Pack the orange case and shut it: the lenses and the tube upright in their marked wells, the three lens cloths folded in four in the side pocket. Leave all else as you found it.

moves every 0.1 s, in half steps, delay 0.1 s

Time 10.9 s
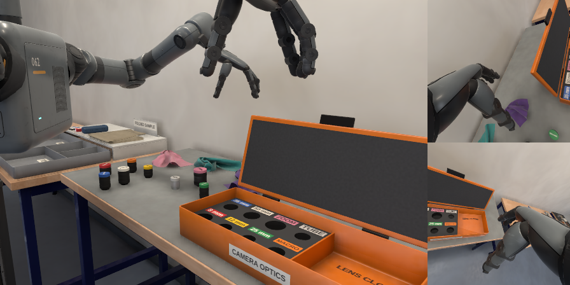C512 R517498360501600500600499507096t517487622i529606624m506607625r482607621e422482313 L521519506499600500400499493096t517513622i529394623m506393625r482393621e430504558

hold
B500500503
B500500513
B500500526
R500500504 L499500503 B500500540
L499500506 B500500551
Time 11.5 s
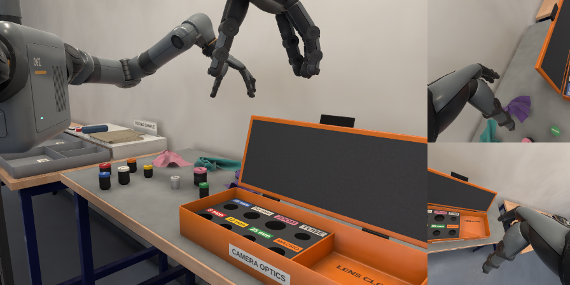C512 R520498366501600501599499511096t517487622i529606624m506607625r482607621e426482314 L517519512499600500401499488096t517513622i529394623m506393625r482393621e426504560

L497500507 B500500561
R499498503 L498500504 B500500568
L498500501 B500500574
B500500577
L498500501 B500500579
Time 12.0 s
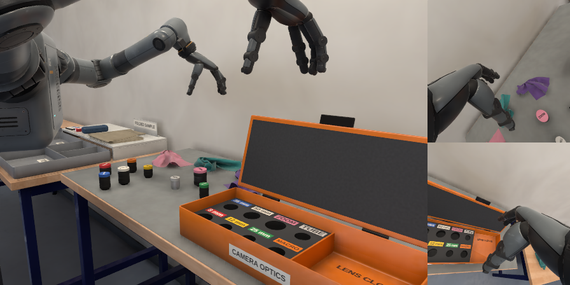C512 R533498402501600501594499535096t517487622i529606624m506607625r482607621e453483328 L495519543499600500406499465096t517513622i529394623m506393625r482393621e396504566

R499500503 B500500578
B500500574
B500500570
B500500562
B500500552
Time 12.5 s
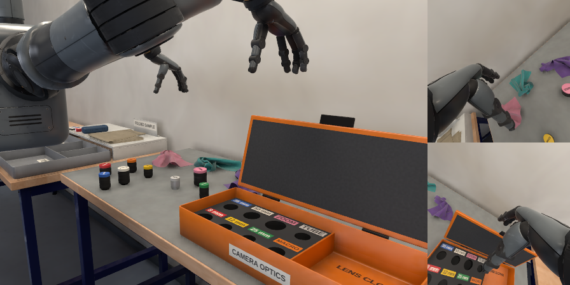C512 R536498445500600501581499559096t517487622i529606623m506607625r482607621e481483352 L461520570499600499419499441096t517513622i529394623m506393625r482393621e359504565

R500500496 B500500542
L503498498 B500500530
R502500496 B500500517
R502500496 L505500497
hold
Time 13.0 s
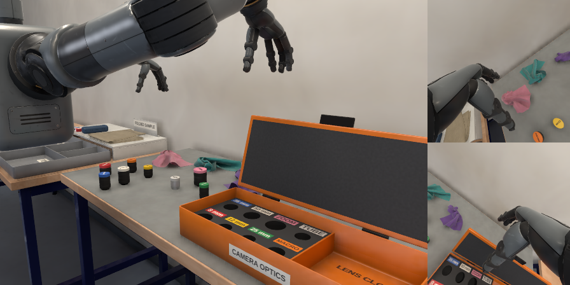C512 R534498463500600501573499568096t517487622i529606623m506607625r482607621e491483367 L444520579500600499427499431096t517513622i529394623m506393625r482393621e341504561

hold
hold
hold
hold
R500498500 L500498500
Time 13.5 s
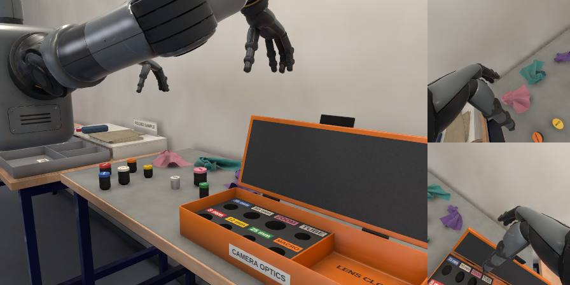C512 R534498462500600501573499568096t517487622i529606623m506607625r482607621e491482366 L445520579499600499427499432096t517513622i529394623m506393625r482393621e342504561

R500486500e500486500 L500486500e500486500
R500470500e500470500 L500470500e500470500
R499456498e501460502 L500454500e500458500
R499448498e502458503 L499448498e503454501
R500450500e502458503 L499450498e503456501
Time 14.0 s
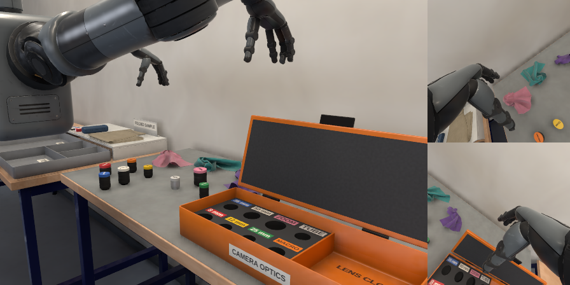C512 R534489462500600501573499568096t517487622i529606623m506607625r482607621e491475367 L445511578499600499427499432096t517513622i529394623m506393625r482393621e343496561

R500458500e501460502 L500458500e500460500
R500462500e500460500 L500462500e500460500
R500460500e500458500 L500460500e500460500
R500468500e498458497 L500468500e497462499
R498482501e497470495 L500484500e494474499
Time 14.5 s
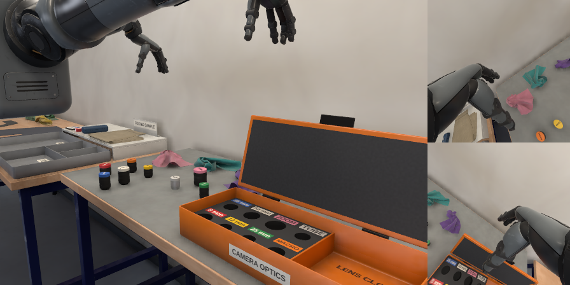C512 R535479462500600501573499568096t517487622i529606623m506607625r482607621e491464367 L445500579499600499427499432096t517513622i529394623m506393625r482393621e342485561

hold
hold
hold
R502500499
L497498499
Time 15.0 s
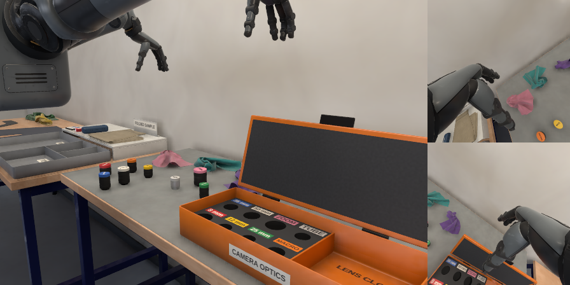C512 R534478462500600501573499568096t517487622i529606623m506607625r482607621e491462366 L445500579499600499427499432096t517513622i529394623m506393625r482393621e342484561

L488500500
L476506503
L461512506
R498498501 L448516507
L431520511
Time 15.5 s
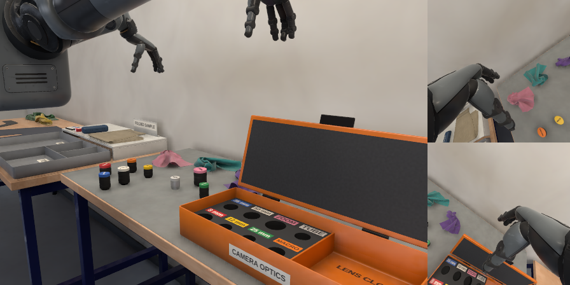C512 R535478462500600501573499568096t517487622i529606623m506607625r482607621e491462366 L438502580500600499427499432096t517513622i529394623m506393625r482393621e333483558

L418524512500502500500
L412526511e418500453
L411528510e431540452
L412530514
L409530518501500502500
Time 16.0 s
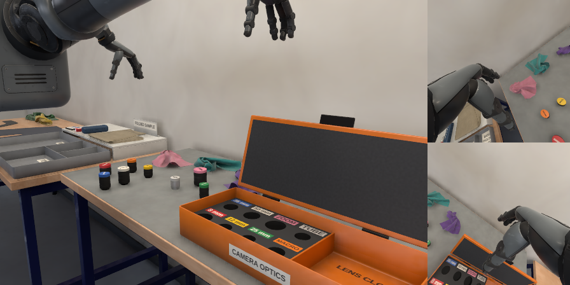C512 R534478462500600501573499568096t517487622i529606623m506607625r482607621e491463367 L417508582500600499426500432096t517513622i529394623m506393625r482393621e315483549

L408530516
L407530514
L407530514
L410530512
L419526511
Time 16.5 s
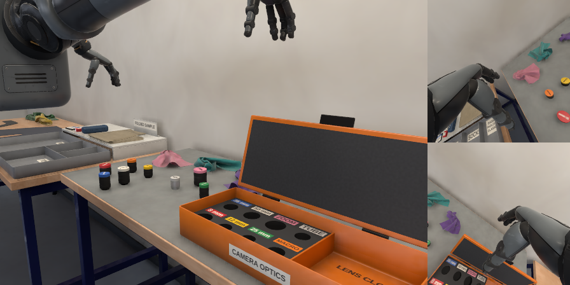C512 R534478462500600501573499568096t517487622i529606623m506607625r482607621e491462367 L391516587501600500426501433096t517513622i529394623m506393625r482393621e301503529

L431522511
L449518509
L466514505
L481506503
hold
